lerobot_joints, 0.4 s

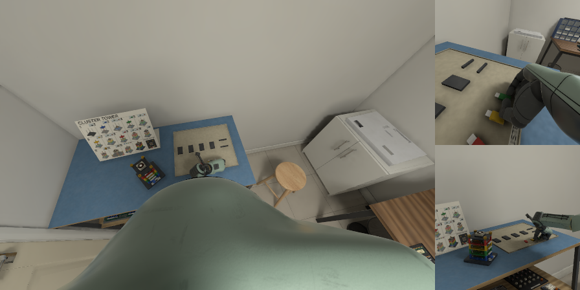R joints -5 -6 89 -44 -68 117, 524 -94 4, 45 -1 -89, -2 -100 0, 3, tips 24 40 128, 24 71 131, 8 52 84, -13 50 74. Torso joints 826. Base. Camera 96 -14 941, 52 -11 -85, -20 -98 0
{"j1.pos": -5.5, "j2.pos": -6.0, "j3.pos": 88.5, "j4.pos": -43.6, "j5.pos": -67.9, "j6.pos": 117.2, "grip.pos": 2, "thumb_x.pos": 23.7, "thumb_y.pos": 39.7, "thumb_z.pos": 128.4, "index_x.pos": 24.1, "index_y.pos": 70.6, "index_z.pos": 130.9, "middle_x.pos": 8.0, "middle_y.pos": 52.4, "middle_z.pos": 83.7, "ring_x.pos": -13.3, "ring_y.pos": 49.5, "ring_z.pos": 74.3, "t1.pos": 825.7, "forward.pos": 0.0, "left.pos": 0.0, "turn_left.pos": 0.0}

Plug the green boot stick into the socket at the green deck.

{"j1.pos": -7.4, "j2.pos": -6.9, "j3.pos": 94.5, "j4.pos": -43.3, "j5.pos": -72.8, "j6.pos": 114.6, "grip.pos": 0, "thumb_x.pos": 23.3, "thumb_y.pos": 48.3, "thumb_z.pos": 125.5, "index_x.pos": 25.6, "index_y.pos": 63.2, "index_z.pos": 127.5, "middle_x.pos": 8.1, "middle_y.pos": 52.5, "middle_z.pos": 79.8, "ring_x.pos": -13.3, "ring_y.pos": 50.5, "ring_z.pos": 70.7, "t1.pos": 825.6, "forward.pos": 0.1, "left.pos": 0.0, "turn_left.pos": 0.0}
